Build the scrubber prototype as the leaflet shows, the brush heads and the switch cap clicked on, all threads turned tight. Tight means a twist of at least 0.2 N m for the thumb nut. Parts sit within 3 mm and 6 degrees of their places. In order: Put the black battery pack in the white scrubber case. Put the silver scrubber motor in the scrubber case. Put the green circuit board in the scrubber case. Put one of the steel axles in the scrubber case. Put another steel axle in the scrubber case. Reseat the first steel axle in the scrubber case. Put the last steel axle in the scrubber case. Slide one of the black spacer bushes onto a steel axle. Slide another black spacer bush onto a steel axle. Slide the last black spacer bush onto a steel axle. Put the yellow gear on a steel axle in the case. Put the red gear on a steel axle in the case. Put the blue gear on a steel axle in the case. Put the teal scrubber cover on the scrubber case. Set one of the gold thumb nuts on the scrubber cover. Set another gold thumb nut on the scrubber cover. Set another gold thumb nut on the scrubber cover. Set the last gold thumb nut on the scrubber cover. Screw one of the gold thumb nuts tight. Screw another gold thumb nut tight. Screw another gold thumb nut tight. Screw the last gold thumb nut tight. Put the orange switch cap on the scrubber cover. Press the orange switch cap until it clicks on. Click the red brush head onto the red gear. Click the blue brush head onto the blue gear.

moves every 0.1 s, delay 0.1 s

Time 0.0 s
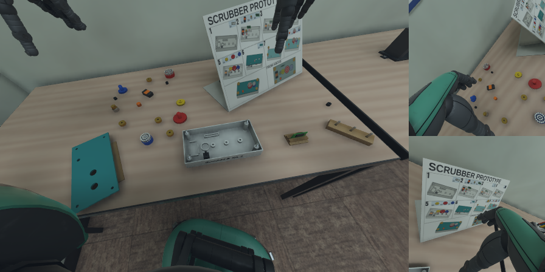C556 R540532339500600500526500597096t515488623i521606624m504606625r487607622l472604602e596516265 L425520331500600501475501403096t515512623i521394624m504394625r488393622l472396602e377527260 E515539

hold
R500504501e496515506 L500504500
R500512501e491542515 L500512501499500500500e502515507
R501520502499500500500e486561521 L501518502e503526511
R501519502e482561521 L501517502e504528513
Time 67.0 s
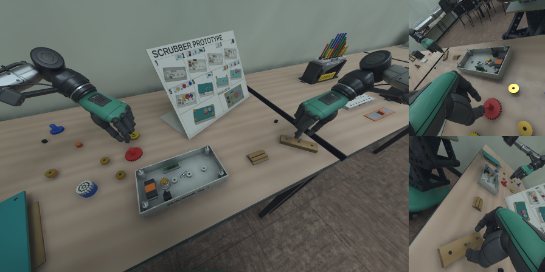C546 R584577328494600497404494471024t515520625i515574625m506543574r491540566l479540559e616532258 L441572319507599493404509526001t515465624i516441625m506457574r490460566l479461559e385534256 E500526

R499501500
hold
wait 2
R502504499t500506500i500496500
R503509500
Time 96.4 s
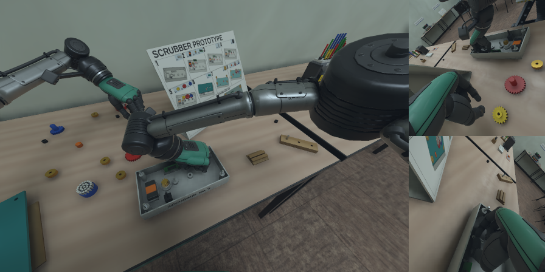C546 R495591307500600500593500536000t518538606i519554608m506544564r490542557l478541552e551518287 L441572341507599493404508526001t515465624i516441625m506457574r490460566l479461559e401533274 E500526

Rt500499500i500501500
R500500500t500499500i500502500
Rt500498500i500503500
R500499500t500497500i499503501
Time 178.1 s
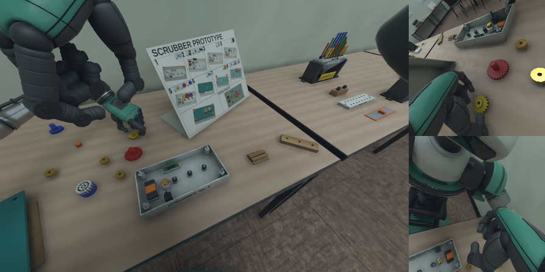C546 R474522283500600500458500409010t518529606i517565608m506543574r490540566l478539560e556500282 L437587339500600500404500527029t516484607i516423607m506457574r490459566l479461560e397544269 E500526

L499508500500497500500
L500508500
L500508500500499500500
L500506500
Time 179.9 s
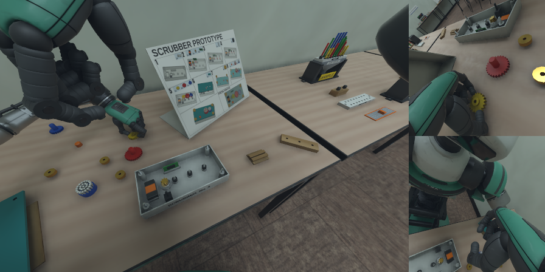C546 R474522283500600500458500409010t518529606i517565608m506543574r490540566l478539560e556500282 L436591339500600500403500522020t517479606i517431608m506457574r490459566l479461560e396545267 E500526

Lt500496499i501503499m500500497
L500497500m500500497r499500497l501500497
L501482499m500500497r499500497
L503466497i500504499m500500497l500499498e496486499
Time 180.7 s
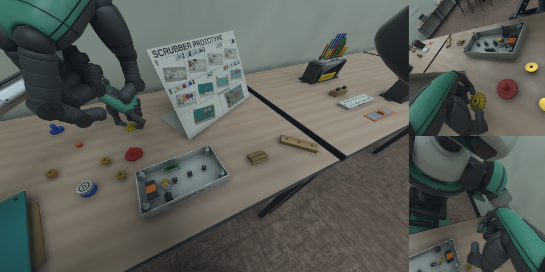C546 R474522283500600500458500409010t518529606i517565608m506543574r490540566l478539560e556500282 L444573332500600501402500521018t517477606i517432608m506456566r490459560l479460554e393540265 E500526

L548498452499498500500
L549500451
L549500450499498499500e494499492
L548501451499498499500
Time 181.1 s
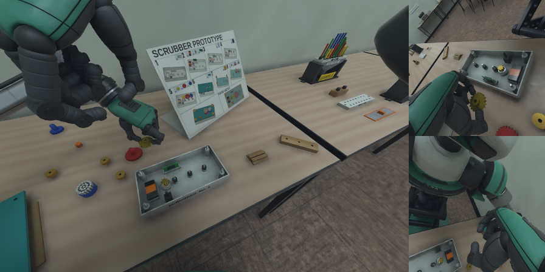C546 R475522283500600500458500409010t518529606i517565608m506543574r490540566l478539560e556500282 L463572312499600501402499519018t517477606i517431608m507456566r490459560l479460554e388541259 E500526

L543509457
L536518464499499499500
L522522478
L510521490500499499500
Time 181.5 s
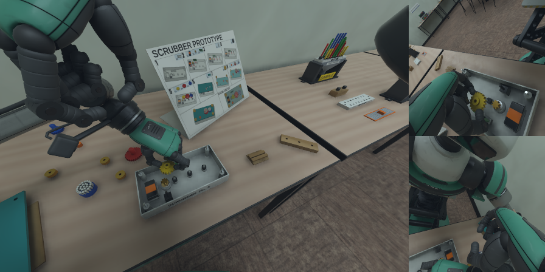C546 R474522283500600500458500409010t518529606i517565608m506543574r490540566l478539560e556500282 L480576295499600500401499517018t517477606i517431608m507456566r490459560l479460554e387542258 E500526

L503515497
L501509499
hold
L500501500
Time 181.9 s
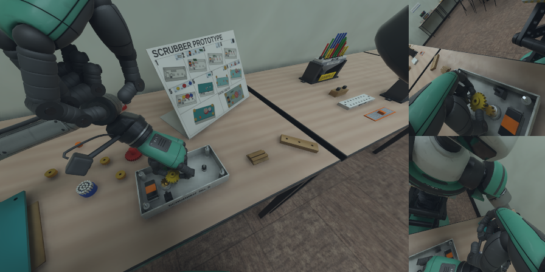C546 R474522283500600500458500409010t518529606i517565608m506543574r490540566l478539560e556500282 L481582294500600500401500516018t517477606i517431608m507456566r490459560l479460554e387545257 E500526

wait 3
L500501501
L500502502
L500501502
hold
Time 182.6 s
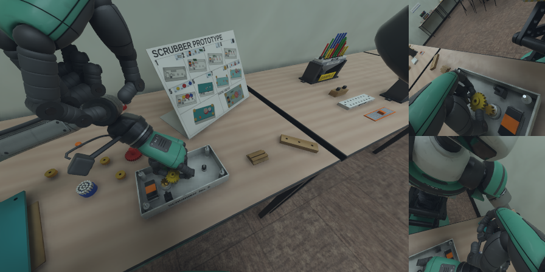C546 R474522283500600500458500409010t518529606i517565608m506543574r490540566l478539560e556500282 L481583294500600500401500516018t517477606i517431608m507456566r490459560l479460554e388545258 E500526

hold
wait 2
L500500500
L500501500
L500502500
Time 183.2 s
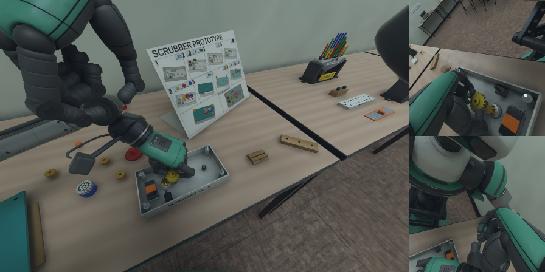C546 R474522283500600500458500409010t518529606i517565608m506543574r490540566l478539560e556500282 L481583295500600500401500516018t517477606i517431608m507456566r490459560l479460554e388545258 E500526

L501502499
L501503499
L500504500
L500504500
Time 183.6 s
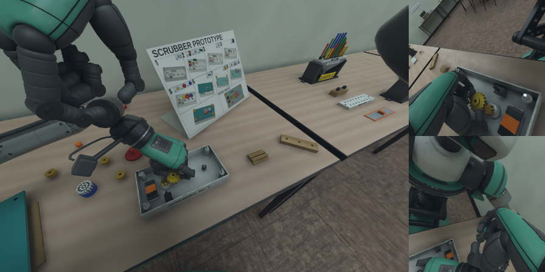C546 R474522283500600500458500409010t518529606i517565608m506543574r490540566l478539560e556500282 L481584294500600500401500516018t517477606i517431608m507456566r490459560l479460554e388545258 E500526

L500504500
L500503499
hold
hold
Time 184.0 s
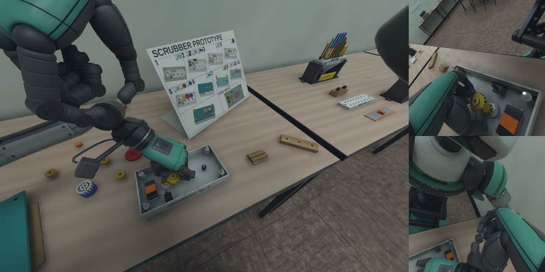C546 R474522283500600500458500409010t518529606i517565608m506543574r490540566l478539560e556500282 L481586294500600500401500516018t517477606i517431608m507456566r490459560l479460554e388546257 E500526

L500500500
hold
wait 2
Lt500499500i501502500
Lt500499500i500501500
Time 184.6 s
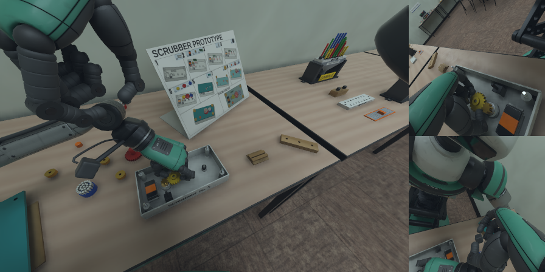C546 R474522283500600500458500409010t518529606i517565608m506543574r490540566l478539560e556500282 L481586294500600500401500516018t517477606i517431608m507456566r490459560l479460554e388546257 E500526

Lt500501500i500499500
Lt500502499i500498499
Lt500503499i500498499
Lt499503500i499497500
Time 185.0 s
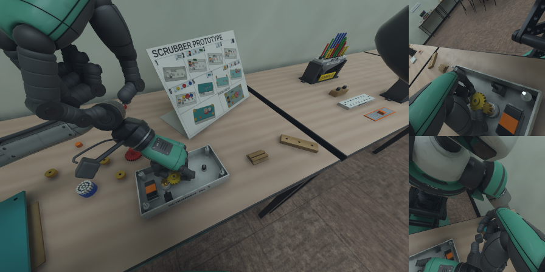C546 R474522283500600500458500409010t518529606i517565608m506543574r490540566l478539560e556500282 L481586294500600500401500516020t517478607i517430608m507456566r490459560l479460554e388546257 E500526

Lt499503500i499495500m500500503r500500502l500500502
Lm500501505r500500503l500502503
Lt500501500i500498500m500500506r500500503l501502503
Lm500500505r500500502l501501503
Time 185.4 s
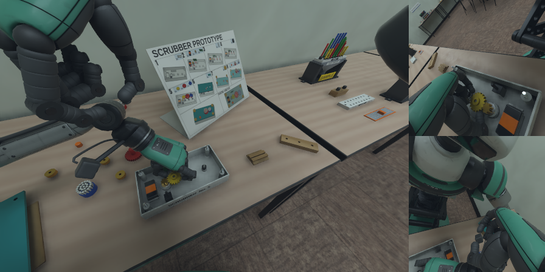C546 R474522283500600500458500409010t518529606i517565608m506543574r490540566l478539560e556500282 L481586294500600500401500516026t516481606i516425608m507456569r490459561l478460556e388546257 E500526

Lr500500502
L500499500r500500502
Ll500499501
Lr500501501
L499490500r500501501
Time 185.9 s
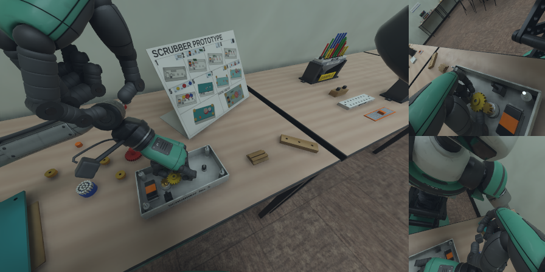C546 R474522283500600500458500409010t518529606i517565608m506543574r490540566l478539560e556500282 L481586294500600500401500516026t516482606i516424608m506456574r490459565l479461559e388546257 E500526

L497475501
L486466508500501500500e497485500
L469469519500504500500
L454478528500506500500
